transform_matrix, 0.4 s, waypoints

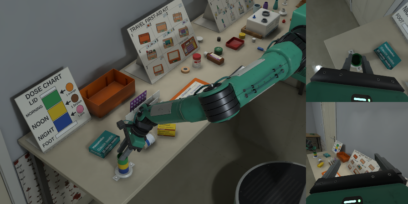R 501 -160 482, 66 75 -7, 73 -60 33, 110. L 421 754 107, 27 48 -84, 87 -50 0, 30. Base. Camera -461 1435 1319, 54 -53 -65, -70 -71 -1
right matrix: -0.205 0.727 0.655 0.501 0.269 -0.602 0.752 -0.160 0.941 0.330 -0.072 0.482; gripper: 0.110
left matrix: 0.418 0.866 0.275 0.421 0.723 -0.500 0.476 0.754 0.550 0.000 -0.835 0.107; gripper: 0.030
base: 0.000 0.000 0.000

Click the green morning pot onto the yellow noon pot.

right matrix: -0.206 0.727 0.655 0.501 0.268 -0.602 0.752 -0.160 0.941 0.330 -0.071 0.482
left matrix: 0.417 0.866 0.276 0.421 0.723 -0.501 0.475 0.754 0.550 0.001 -0.835 0.097; gripper: 0.031
